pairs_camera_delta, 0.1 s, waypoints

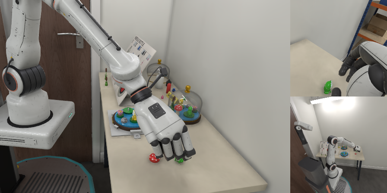R 95 170 633, 25 83 50, 50 33 -80, 19, tips 24 38 154, 24 95 156, 9 62 105, -14 57 94, -30 55 85. Base. Camera 1233, 9 -90 -42

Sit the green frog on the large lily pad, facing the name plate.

position x=+0 y=+0 z=+0 rotation rx=+0.2 ry=+0.3 rz=+0.1 grip=+1 thumb thumb_x=+0 thumb_y=+0 thumb_z=+0 index index_x=+0 index_y=+0 index_z=+0 middle middle_x=+0 middle_y=+0 middle_z=-1 ring ring_x=+0 ring_y=+0 ring_z=+0 little little_x=+0 little_y=+0 little_z=+0 | base forward=+0 left=+0 turn_left=+0.0
